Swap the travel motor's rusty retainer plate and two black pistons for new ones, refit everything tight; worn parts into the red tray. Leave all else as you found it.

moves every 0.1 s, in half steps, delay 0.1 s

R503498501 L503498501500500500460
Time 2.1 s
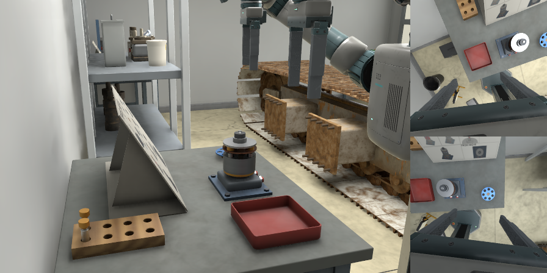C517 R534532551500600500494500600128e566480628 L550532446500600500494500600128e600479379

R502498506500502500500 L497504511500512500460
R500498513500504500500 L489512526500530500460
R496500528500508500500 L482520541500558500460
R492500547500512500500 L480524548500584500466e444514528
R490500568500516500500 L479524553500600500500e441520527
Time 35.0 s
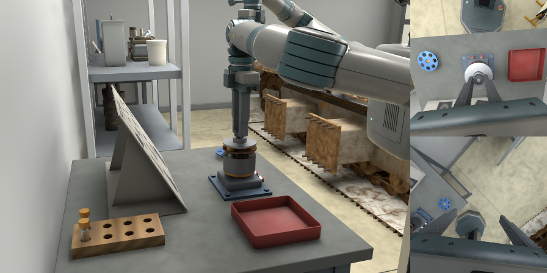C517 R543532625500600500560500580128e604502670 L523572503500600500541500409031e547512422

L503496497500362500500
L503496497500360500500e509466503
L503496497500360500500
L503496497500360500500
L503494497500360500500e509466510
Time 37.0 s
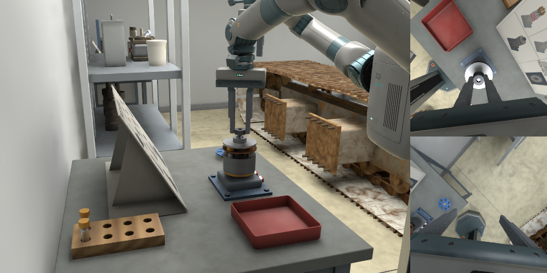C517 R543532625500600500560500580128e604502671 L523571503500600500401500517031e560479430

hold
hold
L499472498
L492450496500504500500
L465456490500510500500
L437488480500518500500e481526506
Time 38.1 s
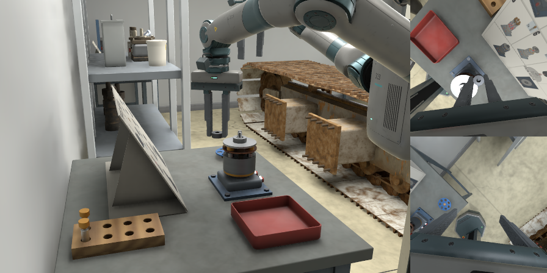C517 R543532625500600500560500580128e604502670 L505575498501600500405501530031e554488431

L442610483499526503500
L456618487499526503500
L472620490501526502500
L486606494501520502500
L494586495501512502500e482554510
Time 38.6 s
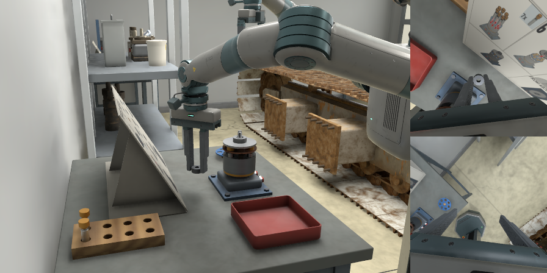C517 R543532625500600500560500580128e604502671 L492599495501600500413501549031e546506433

L499552498
L502526499
hold
hold
hold
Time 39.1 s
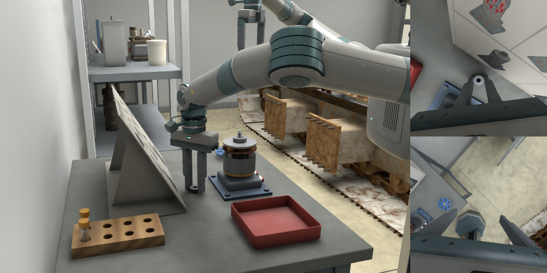C517 R543532625500600500560500580128e604502671 L491612495500600500416500554031e544513434

L501498497500500500510
L502498499500500500509
hold
hold
L503494497
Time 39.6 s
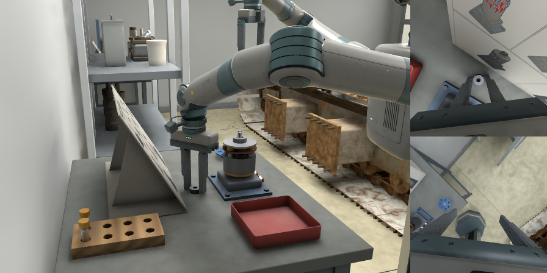C517 R543532625500600500560500580128e604502671 L491612495500600500416500554040e544513434

L503472497
L503446497500504500500
L506422498500510500500
L509408501500516500500e514456498
L516398503500520500500e518448497
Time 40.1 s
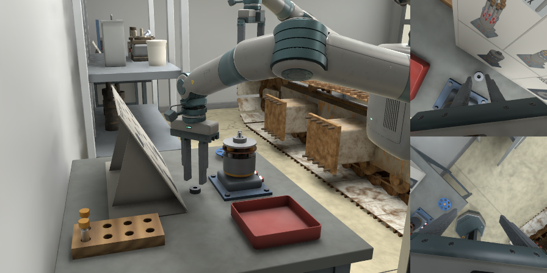C517 R543532625500600500560500580128e604502671 L492602495500600500418500557040e545510433

L523396505500520500512e520448496
L535396506500522500500e523446493
L547400508500522500500e524446490
L567410514500524500500e527446487
L584424520500524500500e529448487
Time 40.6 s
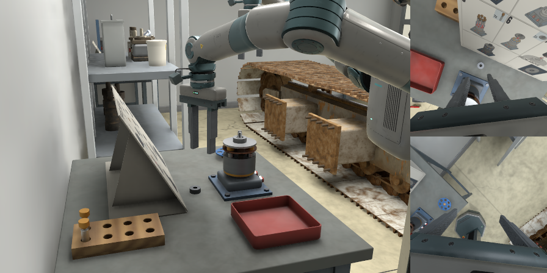C517 R543532625500600500560500580128e604502671 L498580496499600500428500569052e550497431

L600440523499524498500e529454485
L606452525499524498500e526458488
L597466522501520497500e520468492
L577476518501514497500
L547486510501508497500
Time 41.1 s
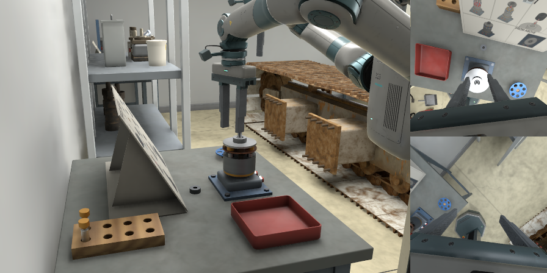C517 R543532625500600500560500580128e604502671 L519568502499600500441500581052e557485427

L522492504
hold
L503498497500500500500
hold
hold
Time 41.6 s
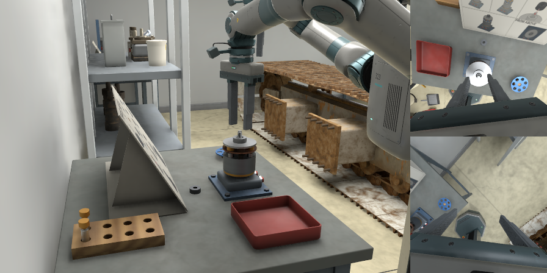C517 R543532625500600500560500580128e604502670 L523567503500600500443500582052e558484426

L502506499
L502516499
L502530499
L502538499
L502538499
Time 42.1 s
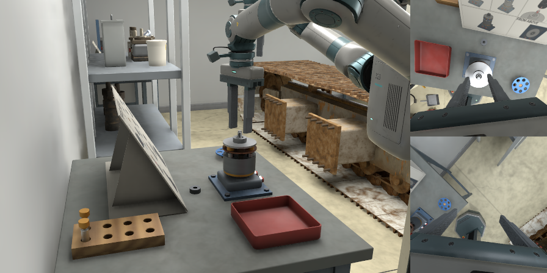C517 R543532625500600500560500580128e604502670 L523571503500600500443500582052e557485427

L501532497
L503524497
L503516497
hold
L501502497500500500475
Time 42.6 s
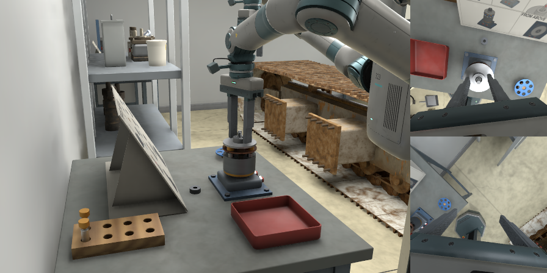C517 R543532625500600500560500580128e604502670 L523577503500600500443500582052e555488427

hold
L502498499
hold
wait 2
L502472499
L502444499e514474504
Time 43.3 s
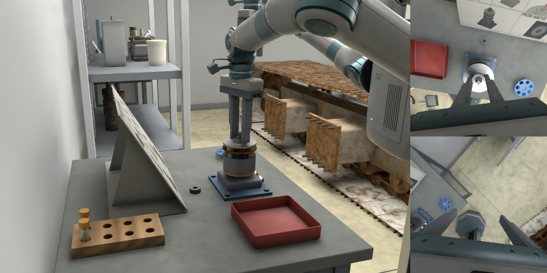C517 R543532625500600500560500580128e604502670 L523577503500600500443500582037e555489427

L501414502e521460506
L497400509
L484414536
L469440562
L456484587
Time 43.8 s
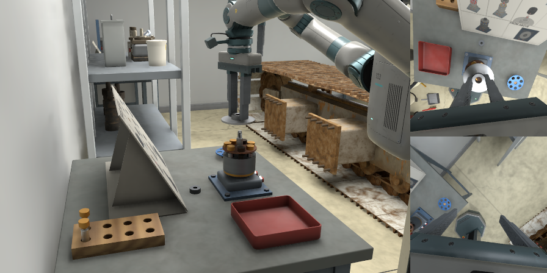C517 R543532625500600500560500580128e604502671 L521560507500600500443500582037e558481429

L451520597e463528608
L452552595e461544604
L457572585e463554595
L465592568e464564578
L472606553e467568561
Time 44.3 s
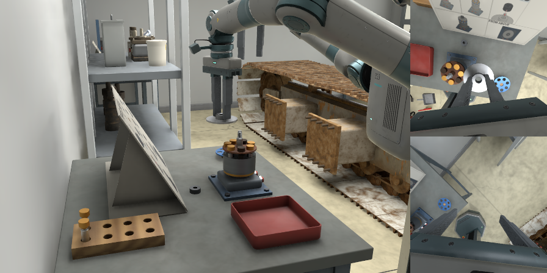C517 R543532625500600500560500580128e604502670 L510568527501600499443501582037e551488451

L480618536e468572546
L489622524e471574534
L494624514e472576525
L498622507e475576520
L501608502e480566517
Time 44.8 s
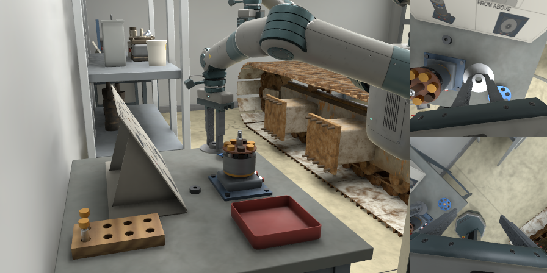C517 R543532625500600500560500580128e604502670 L506595535501600500443500582037e545503461

L502586499e485554513
L502552499e490538509
L504524499e496518508
Le497512505
hold
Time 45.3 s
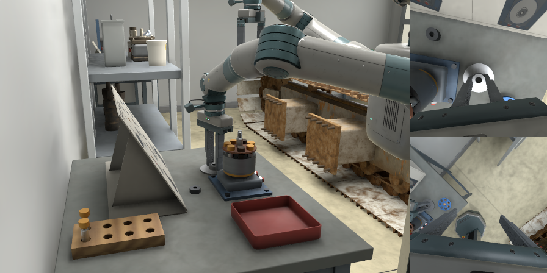C517 R543532625500600500560500580128e604502670 L506610535500600500443500582037e542513463

L501496497
L501496497
hold
L503498497500500500510
L503498497500500500509
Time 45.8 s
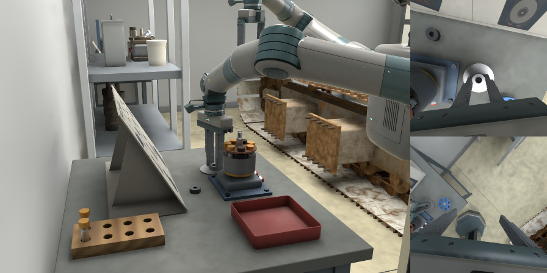C517 R543532625500600500560500580128e604502670 L506610535500600500443500582039e542513463

hold
L502498499
L502494499
L502472499
L503446497500504500500
L505418494500510500500e511456496
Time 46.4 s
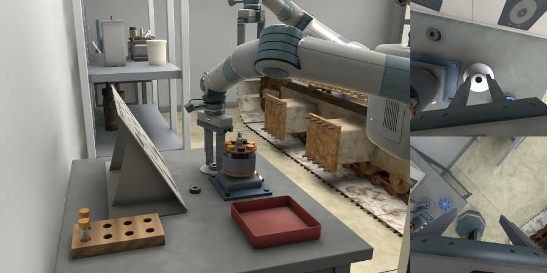C517 R543532625500600500560500580128e604502670 L506609535500600500443500582046e542513463

L505402490500518500500
L508394485500522500500
L512392477500526500480
L516394466500526500500e520448462
L522398451500526500500e522446451
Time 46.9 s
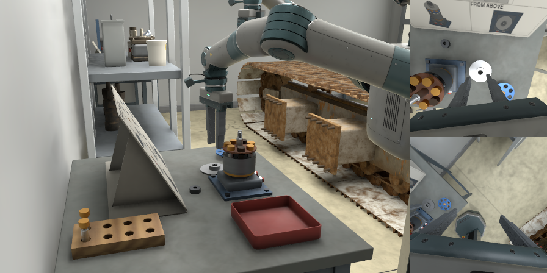C517 R543532625500600500560500580128e604502670 L507589533500600500455500589045e545501459

L531410432500526500500e525450431
L538424415500528500500e526458414
L544440400500530500500e528468401
L548452391499530498500e532476394
L549462388499528498500e535484391
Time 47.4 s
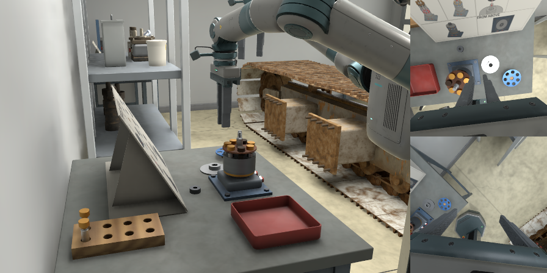C517 R543532625500600500560500580128e604502670 L513570518499600500475500597026e551490441

L549472390499528498500e536492394
L542494407499524498500e527504412
L531514432499518498500
L517518461
L509512482
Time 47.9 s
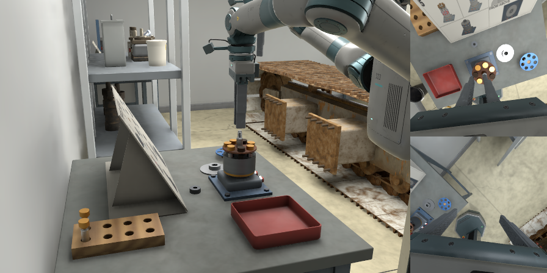C517 R543532625500600500560500580128e604502671 L522566496500600501494499600026e558488419

hold
hold
hold
L501504497
L500514500
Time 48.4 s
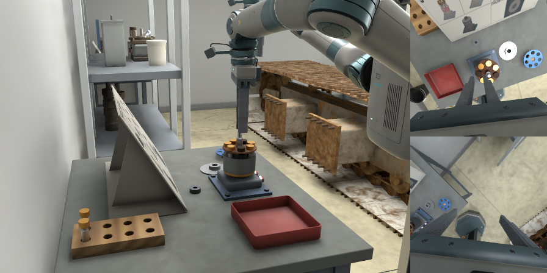C517 R543532625500600500560500580128e604502671 L523567495500600500496500600026e558489417

L500536500
L502554499
L504558499
L501550497
L503534497
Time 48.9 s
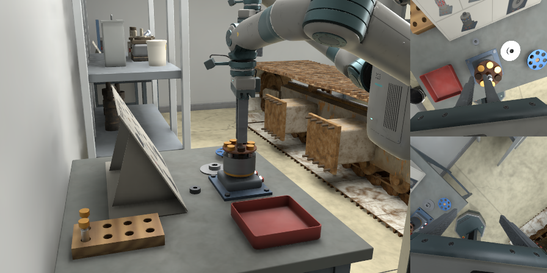C517 R543532625500600500560500580128e604502671 L523576495500600500495500600026e556493417

L502522499
hold
L504502499500500500486
hold
hold
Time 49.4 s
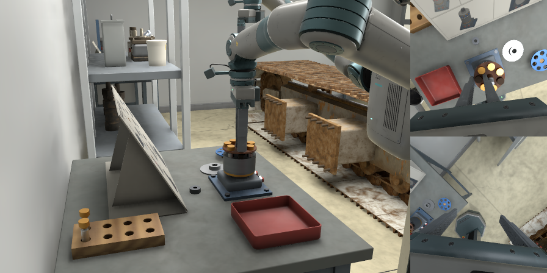C517 R543532625500600500560500580128e604502671 L523581495500600500495500600026e555496417

hold
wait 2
L501474497e506484505
L501446497
L502416499
L503402497
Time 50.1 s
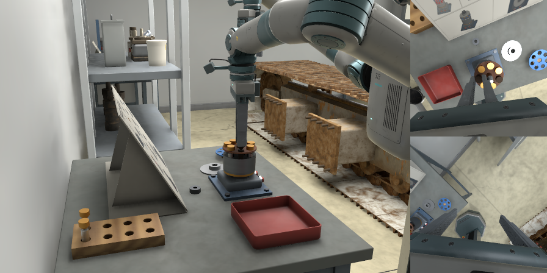C517 R543532625500600500560500580128e604502671 L523575495501600500495500600021e556493417

L505396490499498503500
L509398481500494500500e531456492
L515418453500492500500e539464469
L521446426500492500500e543480444
L528488403500492500500e542504420
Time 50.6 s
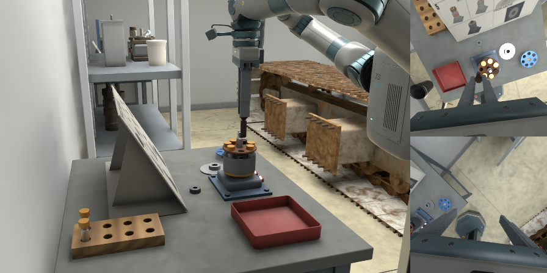C517 R543532625500600500560500580128e604502670 L524555490500600500492500600021e563484415

L531522392500490500500e541522410
L528546389500490500500e540536408
L522556388500490500500e541542412
L515558388499490498500e543546415
L513556389499490498500
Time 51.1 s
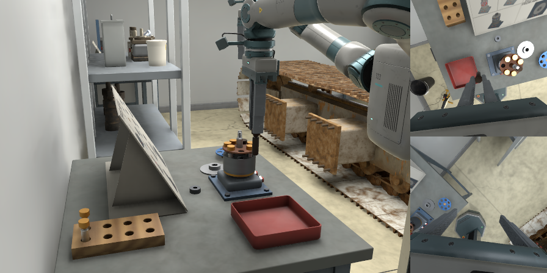C517 R543532625500600500560500580128e604502671 L529562466500600500485499599021e573488395

L508556386498490501500
L505558387498490501500
L501560389500490500500
L499566398500492500500e541552443
L500566420500492500500e529544459
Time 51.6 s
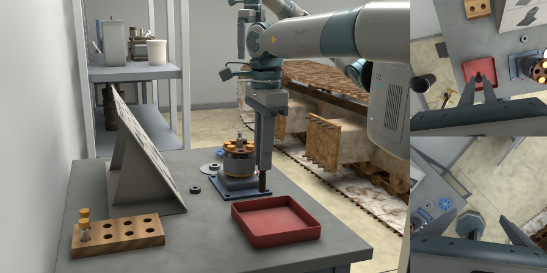C517 R543532625500600500560500580128e604502671 L530575442500600500477500597021e583500377

L500560448498494501500e516532476
L500540475
L501518491
hold
hold
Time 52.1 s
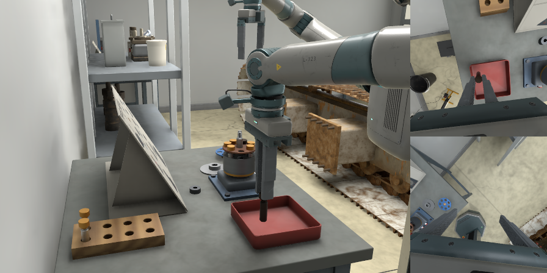C517 R543532625500600500560500580128e604502671 L530585433500600500474500597021e588507371

hold
L502504499
L502514499
L502532499
L502546499
L502548499
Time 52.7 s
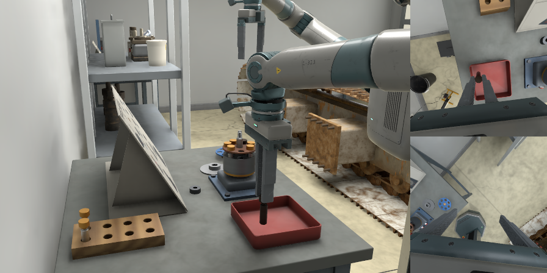C517 R543532625500600500560500580128e604502670 L530588433500600500474500597021e587508371

L501542497
L502528499
L504516499
L518506503
L532502507
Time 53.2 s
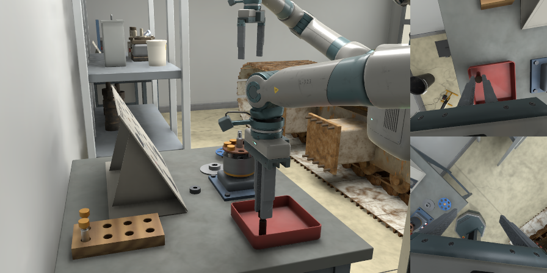C517 R543532625500600500560500580128e604502670 L530596433500600500474500597021e586512371

L548508512e512498492
L555516514
L557530516
L554544512
L543552510
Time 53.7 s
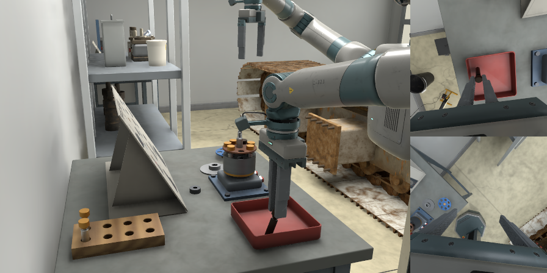C517 R543532625500600500560500580128e604502670 L539598435499600499474500597021e589512369

L533552506
L523540505
L518530503
L511516503
L504508501
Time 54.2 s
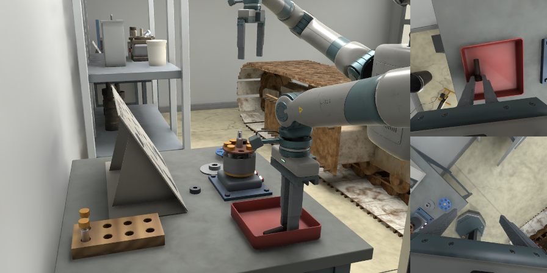C517 R543532625500600500560500580128e604502670 L545608437500600500474500597021e589517367

hold
L502500499
hold
L502500499500500500510
L502500499500500500505
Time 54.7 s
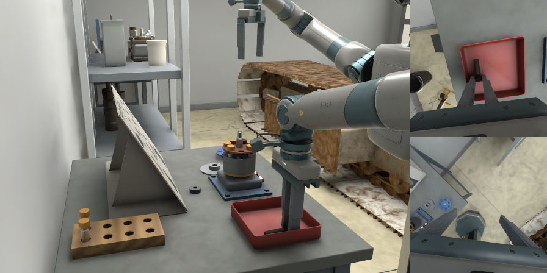C517 R543532625500600500560500580128e604502670 L546609437500600500474500597021e589518367

hold
L502498499
L502494499
L502472499
L502446499e509472501
L500420506500504500500e508458506
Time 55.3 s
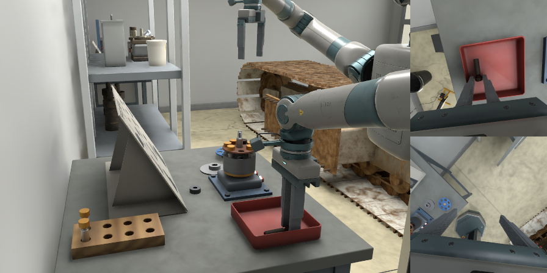C517 R543532625500600500560500580128e604502670 L546608437500600500474500597026e589517367

L498406515500510500500e504450511
L494402533500516500500e489448524
L487408552500522500500e470446539
L480422577500524500500e447446559
R502498499 L476436596500526500500e433448573
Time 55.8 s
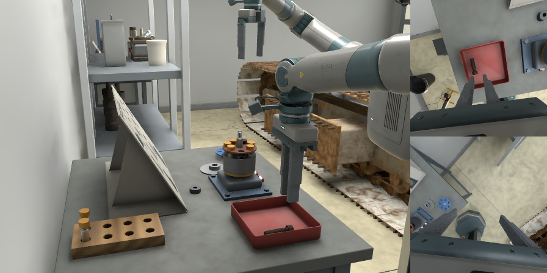C517 R543532625500600500560500580128e604502670 L545589442500600500482500598026e589507371

L473448607500526500500e424454585
L472454611502528499500e424462591
L471458614502528499500e427464594
L471460614502528499500
L471460616500526500500
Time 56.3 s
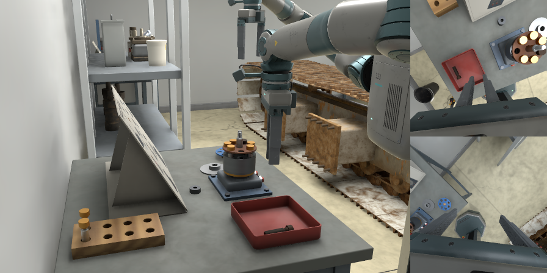C517 R543532625500600500560500580128e604502671 L538577465500600500503500600026e573496389

L471460616500526500500
L471460614501528502500e447478605
L471460614503528501500e453480605
L471464614503528501500e456486608
L472472611503526501500e458494607
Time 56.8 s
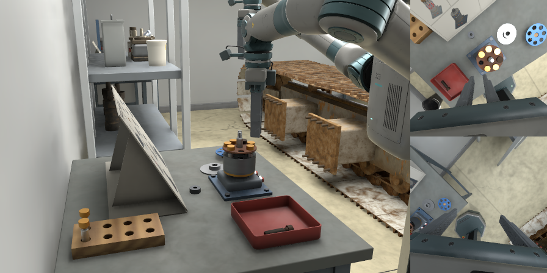C517 R543532625500600500560500580128e604502671 L531568491500600499524501597026e560490412

L477494593501522502500
L483514566501516502500
L492518536
L498510513
hold
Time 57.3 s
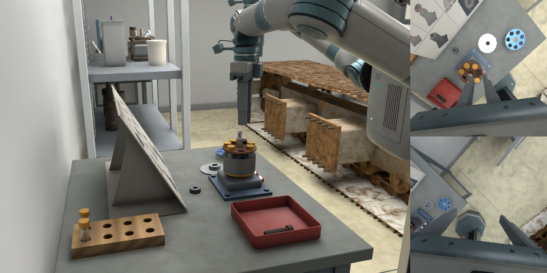C517 R543532625500600500560500580128e604502670 L526567511500600499539501592026e553490430

hold
hold
L502504499
L502514499
L501536497
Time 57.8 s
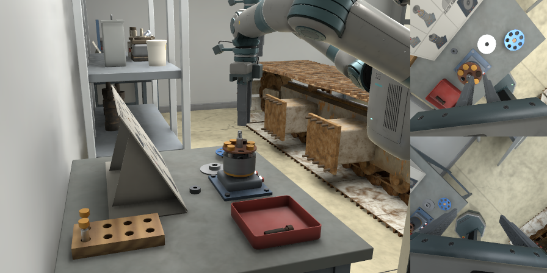C517 R543532625500600500560500580128e604502670 L526568511500600500539500592026e553491430

L503554497
L503558497
L503550497
L502532499
L502518499e495508504
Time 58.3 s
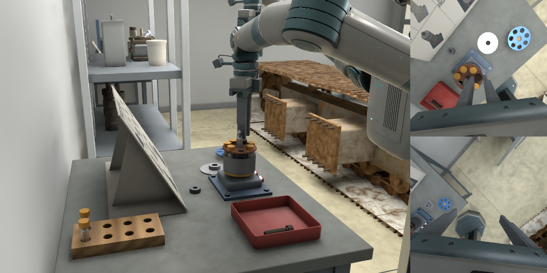C517 R543532625500600500560500580128e604502670 L526578511500600500539500592026e550496430

Le497502505
L503502497500500500486
hold
L501500497
L502500499
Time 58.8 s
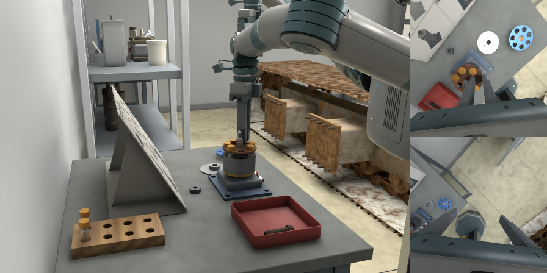C517 R543532625500600500560500580128e604502671 L526581511500600500539500592021e550497431

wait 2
L502474499
L502446499
L502416499
L503402497502502499500e521456500
L507396489502512499500e524456497
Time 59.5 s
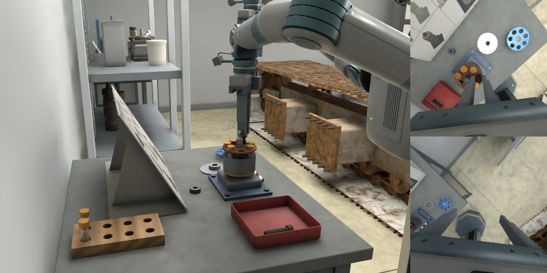C517 R543532625500600500560500580128e604502671 L526573511500600500539500592021e551494431

L510398480500524500500
L521426454500536500500
L532462427500542500500
L540510406500544500500
L542544401500546500500e520540404
